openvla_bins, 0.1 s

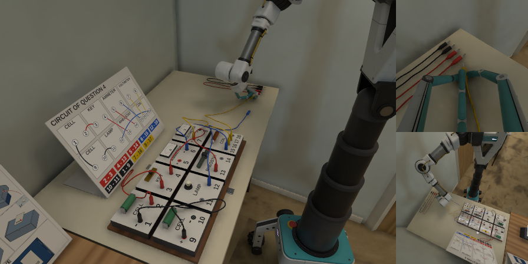R 274 -181 1413, 53 27 81, 7 93 -36, 15, tips 0 -2 198, 15 10 197, 18 -11 178. Base. Camera 711, 0 -80 -60

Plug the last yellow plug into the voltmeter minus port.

124 123 118 128 128 128 1 128 128 128 128 128 128 128 128 128 128 128 128
